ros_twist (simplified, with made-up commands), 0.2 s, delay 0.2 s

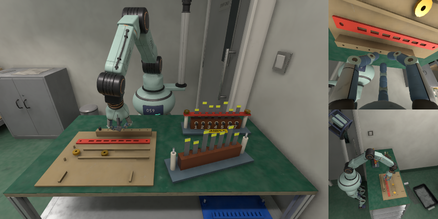R 453 -129 102, -40 -10 -91, -21 -96 20, 24, tips 0 -20 147, 17 10 147, -17 10 147. Base. Camera 1039 66 493, -88 1 -47, 1 100 0

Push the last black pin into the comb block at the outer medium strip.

twist: {linear: {x: -0.062, y: -0.191, z: 0.007}, angular: {x: -0.16, y: 0.65, z: -0.01}}
gripper: {position: 0.024}
thumb: {thumb_x: 0.000, thumb_y: 0.000, thumb_z: 0.000}
index: {index_x: 0.000, index_y: 0.000, index_z: 0.000}
middle: {middle_x: 0.000, middle_y: 0.000, middle_z: 0.000}
cmd_vel: {linear: {x: 0.000, y: 0.000}, angular: {z: 0.00}}
